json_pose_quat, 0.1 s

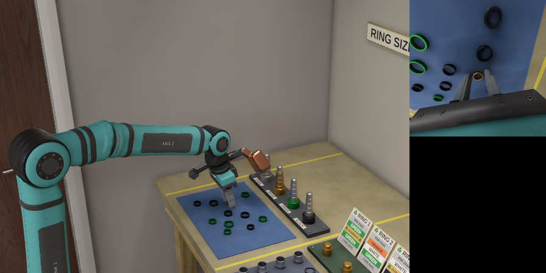R 642 193 15, 21 1 -98, -3 100 0, 31. Camera 71 -1310 999, 29 86 -43, 94 -33 -4
{"arm": {"position": [0.642, 0.193, 0.015], "rotation": [0.106, -0.017, 0.994, 0.001], "gripper": 0.031}}

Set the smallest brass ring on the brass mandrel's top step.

{"arm": {"position": [0.641, 0.193, 0.014], "gripper": 0.014}}
